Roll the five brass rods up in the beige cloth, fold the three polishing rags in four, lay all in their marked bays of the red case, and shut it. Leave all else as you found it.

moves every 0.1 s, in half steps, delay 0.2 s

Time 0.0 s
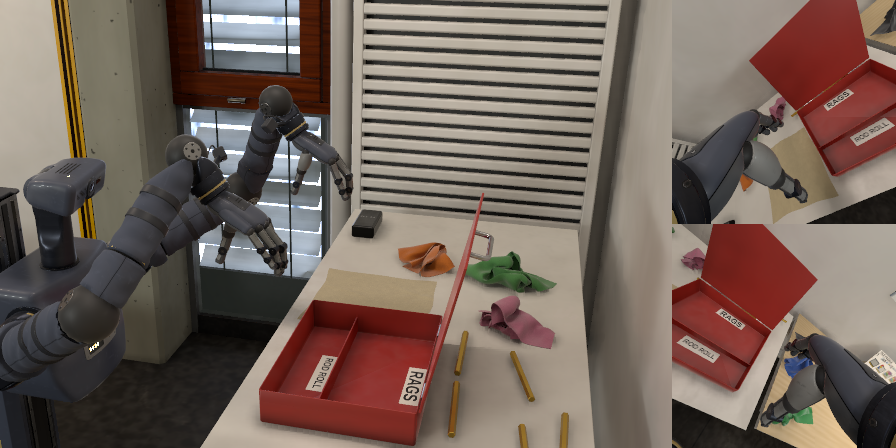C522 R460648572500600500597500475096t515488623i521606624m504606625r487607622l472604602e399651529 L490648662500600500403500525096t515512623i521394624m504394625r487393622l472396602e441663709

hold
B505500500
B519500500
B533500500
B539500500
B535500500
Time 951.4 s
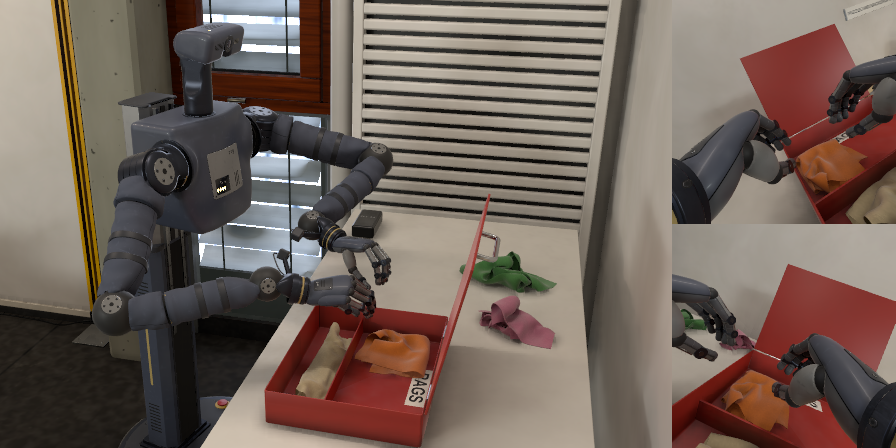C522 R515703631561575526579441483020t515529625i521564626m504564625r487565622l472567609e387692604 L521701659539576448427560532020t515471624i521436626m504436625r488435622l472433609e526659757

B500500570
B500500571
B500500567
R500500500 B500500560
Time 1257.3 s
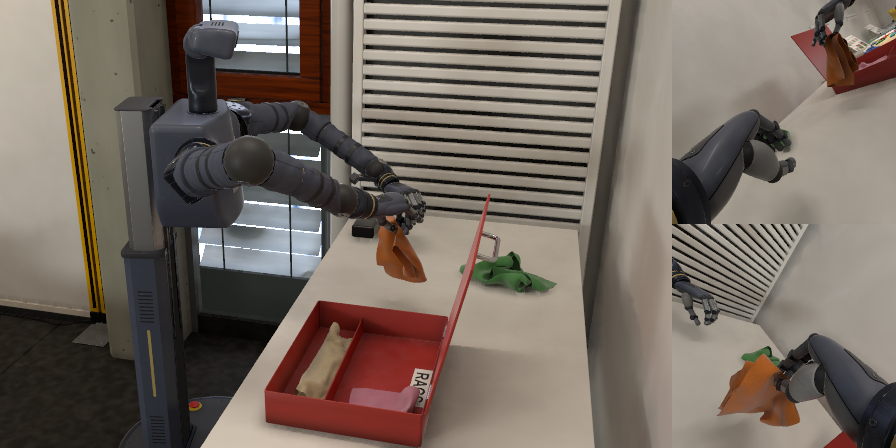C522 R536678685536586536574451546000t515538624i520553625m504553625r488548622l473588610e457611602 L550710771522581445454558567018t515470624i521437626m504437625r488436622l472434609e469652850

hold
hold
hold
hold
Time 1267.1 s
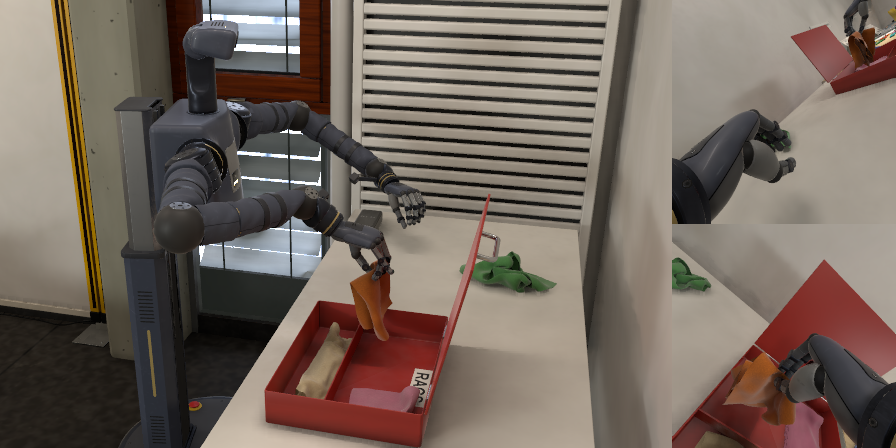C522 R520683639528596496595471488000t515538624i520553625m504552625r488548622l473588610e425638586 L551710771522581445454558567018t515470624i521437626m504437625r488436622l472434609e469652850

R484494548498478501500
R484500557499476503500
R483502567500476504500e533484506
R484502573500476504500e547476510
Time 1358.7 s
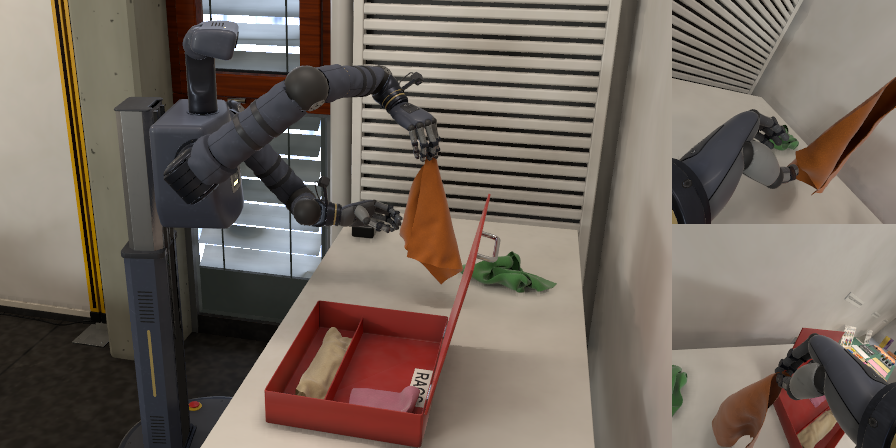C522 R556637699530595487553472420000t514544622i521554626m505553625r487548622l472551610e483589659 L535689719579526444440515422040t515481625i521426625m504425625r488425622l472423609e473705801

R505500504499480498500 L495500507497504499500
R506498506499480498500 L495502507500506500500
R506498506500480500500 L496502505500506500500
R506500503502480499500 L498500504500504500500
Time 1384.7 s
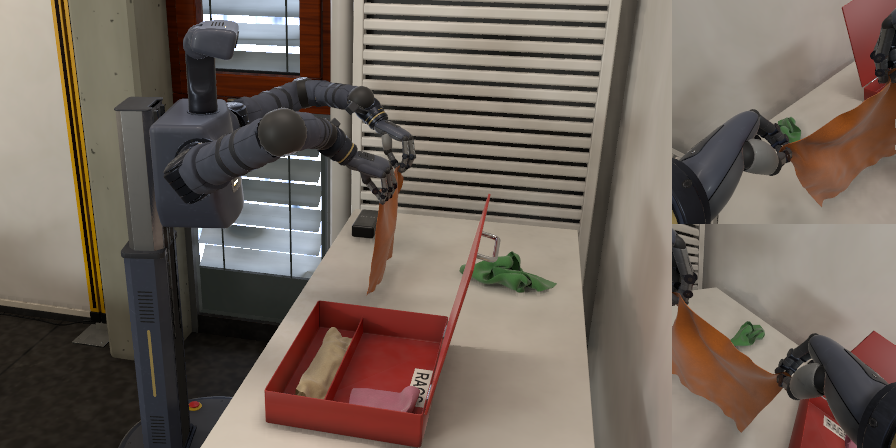C522 R527663701522596516597479491000t513544622i521554625m505553625r487548622l472551610e472602619 L542664755508596472412520543000t515456622i521445625m505446624r488449622l473448609e475633847

hold
hold
R499502498 L499502503502498499500
R498504497 L500504504505496497500
R500508496498502501500 L498506504507494496500
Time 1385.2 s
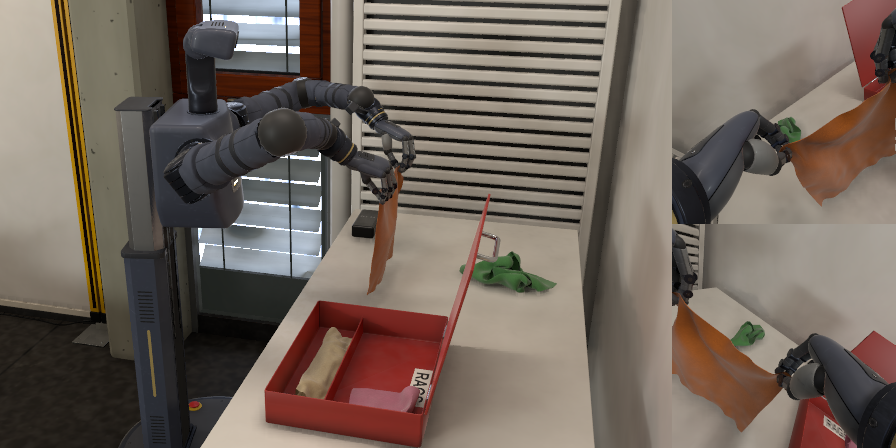C522 R527663701522596516597479491000t513544622i521554625m505553625r487548622l472551610e472602619 L542664755508596472412520543000t515456622i521445625m505446624r488449622l473448609e475633847

R500512496497504499500 L497508502509494495500
R499514498497504499500 L500512500509494495500
R499516498 L503514501506494499500
R502518499500502500500 L502518499
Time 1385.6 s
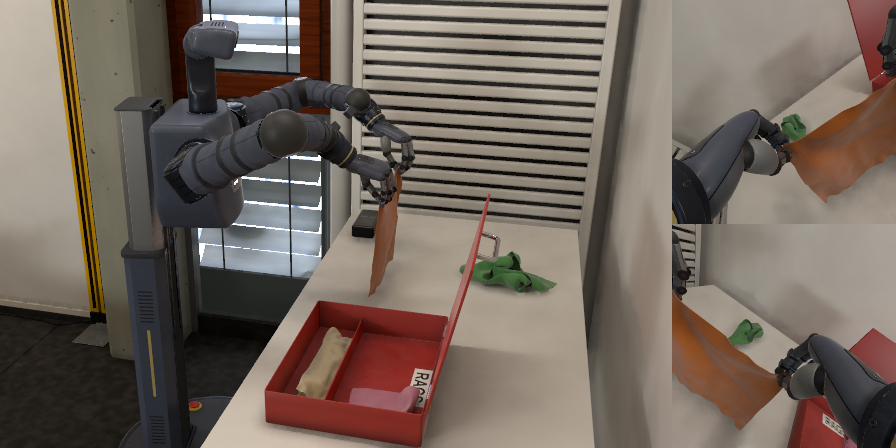C522 R527665700522596514597479490000t513544622i521554625m505553625r487548622l472551610e473602619 L542666756513597478411521540000t515456622i521445625m505446624r488449622l473448609e475633847

R505520497 L503520498
R510518497501500502500e505504504 L508520498
R514518497 L514520497503500501500
R519520496499500503500 L519520494504500502500
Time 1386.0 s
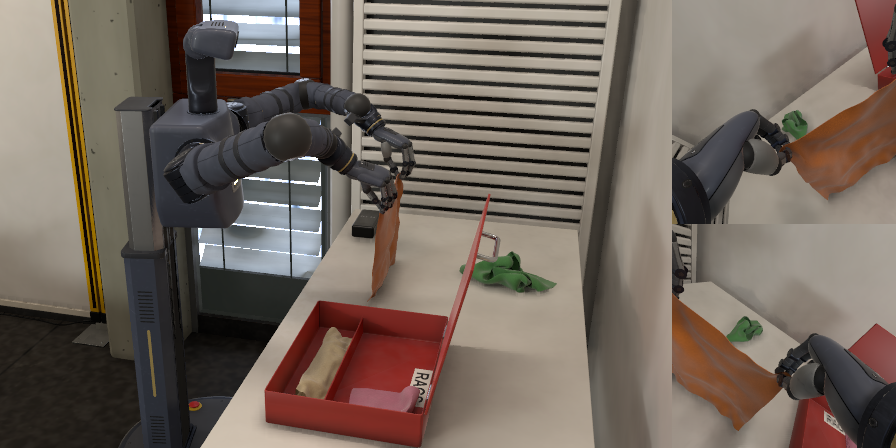C522 R527670699522597514597480488000t513544622i521554625m505553625r487548622l472551610e475604620 L542670756513597480410520539000t515456622i521445625m505446624r488449622l473448609e476634846

R524522493500500504500 L524520493502500503500
R530522492500498504500 L528522493500500504500
R533520490500498504500 L533522493502500503500
R533524490500500504500 L533524490502502503500
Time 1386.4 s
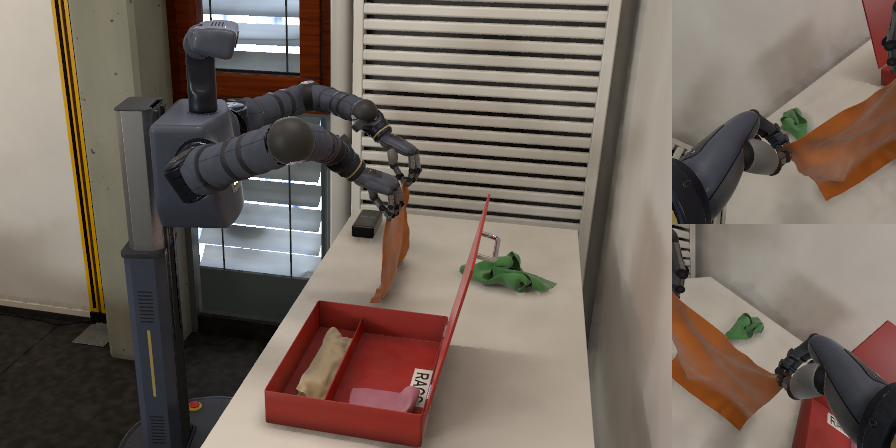C522 R532674698519597514598482489000t513544622i521554625m505553625r487548622l472551610e476606620 L547674754511598482410517539000t515456622i521445625m505446624r488449622l473448609e479635844

R533526490500500504500 L533526490502502503500e522498478
R534530492500500504500e511512507 L534530492502500503500e525500479
R534530492502500503500 L534530492502500503500
R533532490500498504500 L533532490502500503500
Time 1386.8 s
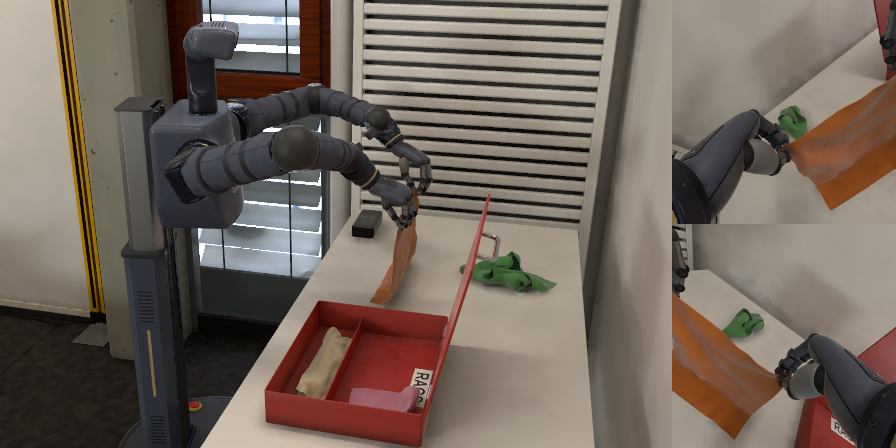C522 R539680696515598514598486489000t513544622i521554625m505553625r487548622l472551610e478610620 L554680752507598483410514541000t515456622i521445625m505446624r488449622l473448609e484636839

R533536490 L533536490502500503500
R533534490501500502500 L533534490502500503500
R533532490502500503500 L534534492
R533532493 L534532492501500502500
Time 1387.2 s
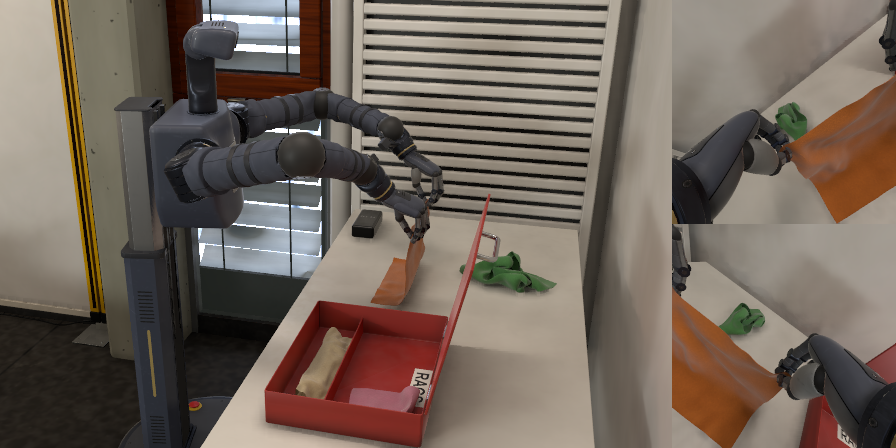C522 R547687694512598514599489490000t513544622i521554625m505553625r487548622l472551610e481614622 L562688750504599485409510541000t515456622i521445625m505446624r488449622l473448609e489638834

R533534493499500503500 L532534491501500502500
R532534491499500503500e514516513 L532534491501500502500
R532532491e512512514 L533532493501500502500
R526526492501500502500e510514510 L527526494501500502500
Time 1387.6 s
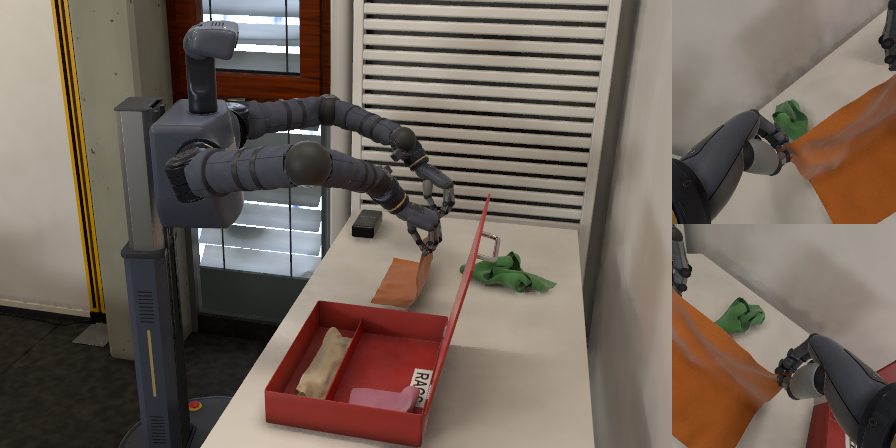C522 R554695692510598515599492490000t513544622i521554625m505553625r487548622l472551610e484619623 L569695748502599486409508541000t515456622i521445625m505446624r488449622l473448609e494642828

R518518495 L518518495
R508508498 L508508498
hold
hold
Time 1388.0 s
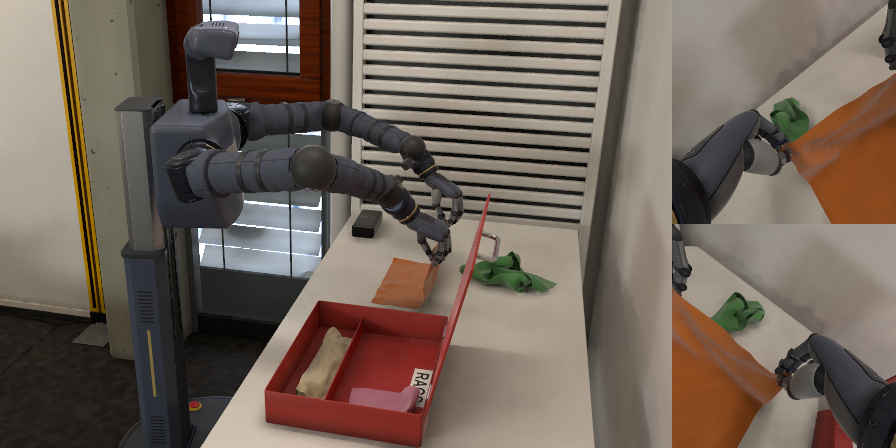C522 R559700691508599515599493490000t513544622i521554625m505553625r487548622l472551610e487622626 L575700747501599486409506541000t515456622i521445625m505446624r488449622l473448609e497645822

hold
hold
hold
hold
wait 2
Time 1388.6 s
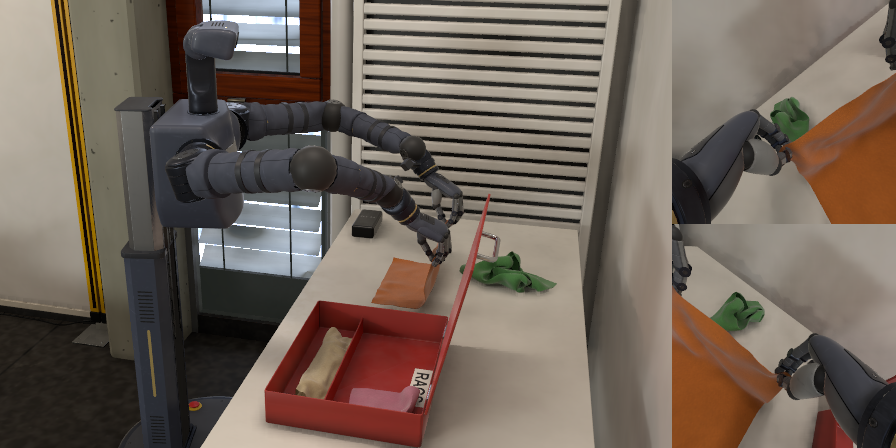C522 R559700691509598515599493490000t513544622i521554625m505553625r487548622l472551610e487622626 L575700747501599486409507541000t515456622i521445625m505446624r488449622l473448609e497645822

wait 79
R494502501499500498500 L494502501499500498500
R486504503500500496500 L488504502498500497500
R476506507500502491500 L482506505496498493500
R471508510499502489500 L477508508497498490500
R470512508499502489500 L475512509496498489500
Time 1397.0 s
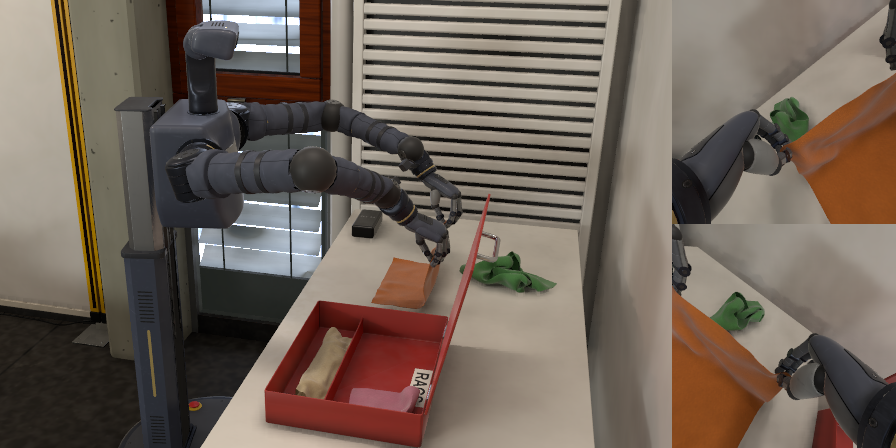C522 R558701691510598515599491490000t513544622i521554625m505553625r487548622l472551610e486623625 L573701747502599485409508541000t515456622i521445625m505446624r488449622l473448609e496645824

R470514508500502488500 L474514508494500490500e479508528
R471514510499502487500 L474514508494500490500
R473514509498502485500 L474516508495498487500
R472518507499502487500e504520502 L472520507495498487500
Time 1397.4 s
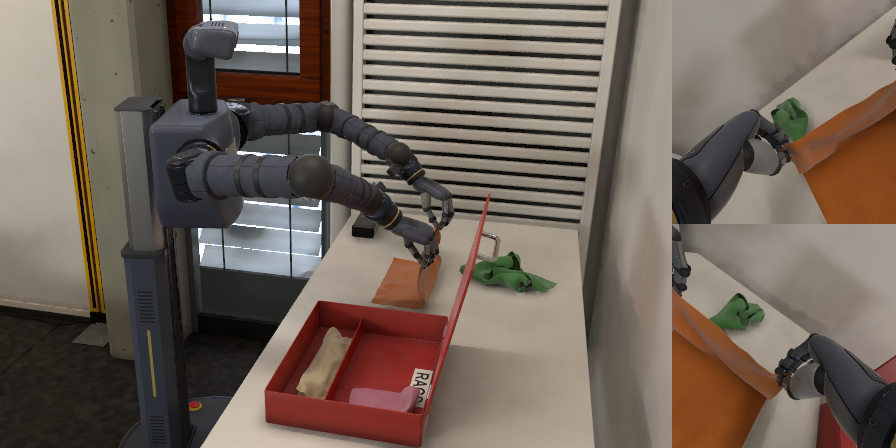C522 R552703693519597514598483489000t513544622i521554625m505553625r487548622l472551610e486626623 L568703749510598482410517540000t515456622i521445625m505446624r488449622l473448609e492647830

R472520507499502487500 L473518509493498488500
R473520509498502485500 L474520508493498488500
R474522508498502485500 L476522507494498485500
R476524507498502485500 L476522507494498485500
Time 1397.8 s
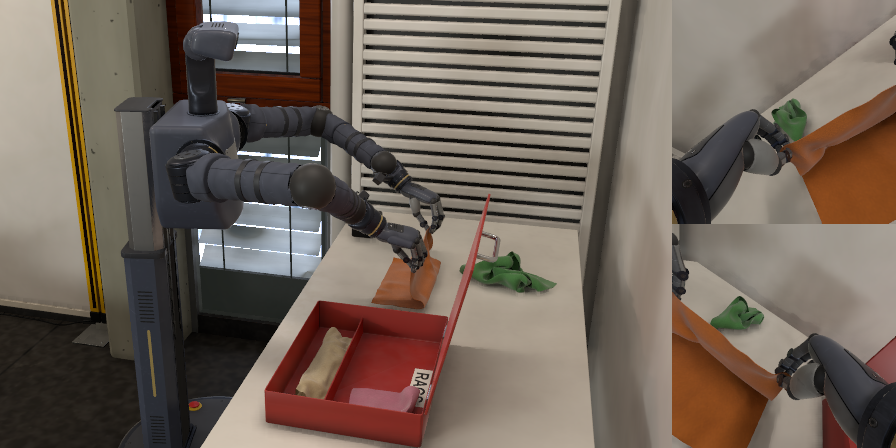C522 R546707695530595513595472487000t514544622i521554625m505553625r487548622l472551610e487631623 L563707751520595478411527537000t515456622i521445625m505446624r488449622l473448609e486653836

R476524507498502485500 L476522507492498486500
R480520505499502487500 L480520505493500488500
R486514503500502491500 L486514503497500490500
L494506501
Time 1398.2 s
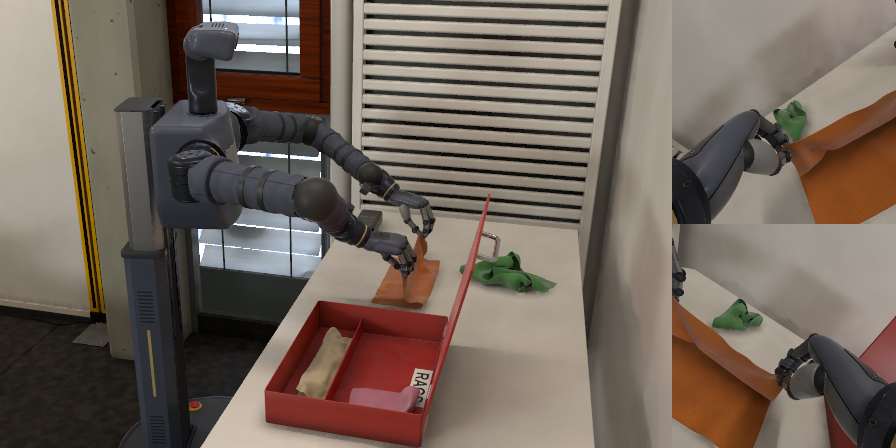C522 R541711696541591511591461486000t514544622i521554625m505553625r487548622l472551610e488639624 L558711752531591473414539534000t515456623i521445624m505446624r488449622l473448609e479662840

R499502498499500498500
hold
hold
R500500500
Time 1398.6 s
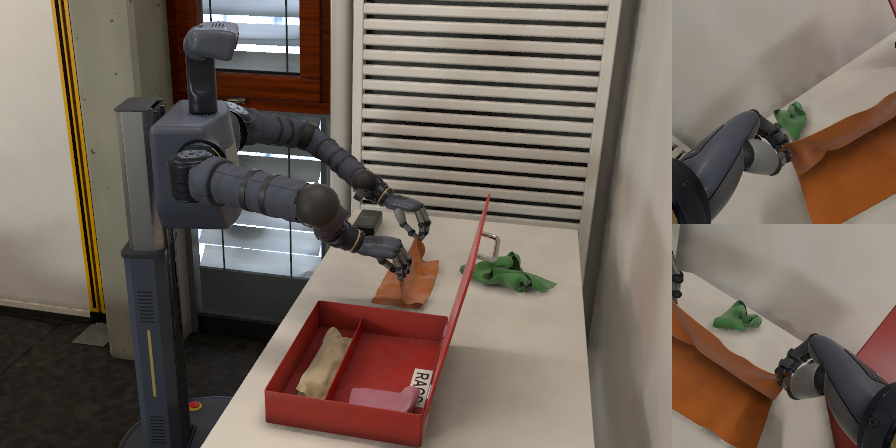C522 R540713697545589510589457486000t514544622i521554625m505553625r487548622l472551610e489642625 L556713752535589472416543533000t515456623i521445624m505446624r488449622l473448609e477665841

hold
hold
L500500500
hold
hold
hold
hold
hold
hold
hold
hold
hold
hold
hold
hold
hold
L500500500
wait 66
R495504503501500497500 L497504502498500497500
R490510503500500493500 L490510503497498495500
R484516504500502491500 L484516504495498491500
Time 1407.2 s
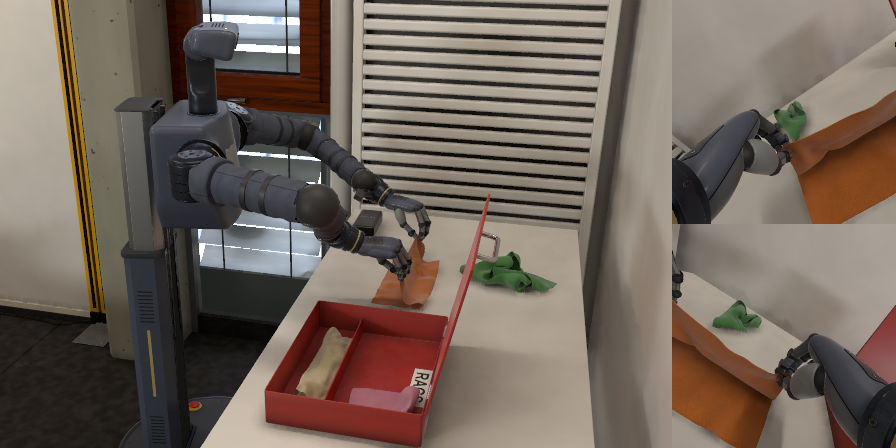C522 R540713696545589510589456486000t514544622i521554625m505553625r487548622l472551610e489642625 L557713752535589472416543533000t515456623i521445624m505446624r488449622l473448609e477665841

R482520505499502489500 L481520504494498490500
R481522506499502487500e500544509 L481522506496498489500
R481522504499502487500e495552507 L482522505495500487500
R483524503499502487500e495548507 L481524504493500488500
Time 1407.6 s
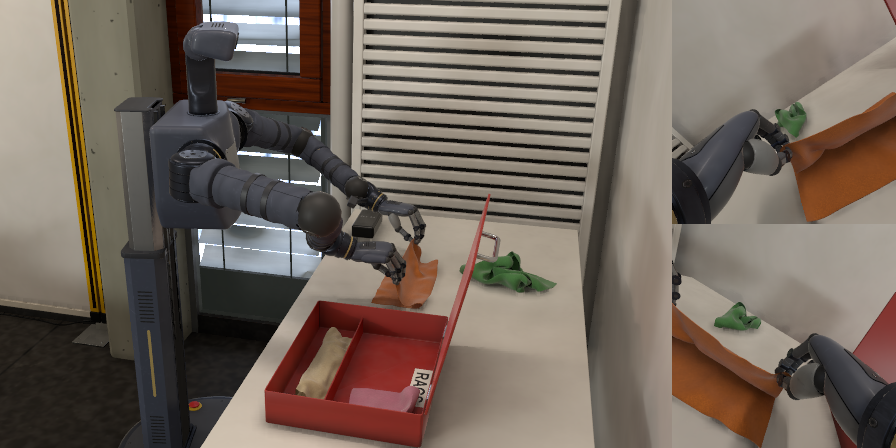C522 R536717698552585509585450485000t514544622i521554625m505553625r487548622l472551610e490647627 L553717753541586469419550530000t515456623i521445624m505446624r488449622l473448609e472671842

R484524504499502487500e495548512 L481526504494498490500
R482524505498502488500e493548508 L484524504496498489500
R482524505499502489500e492546509 L484524504495498487500
R484524504500502488500e490546510 L484524504493498488500
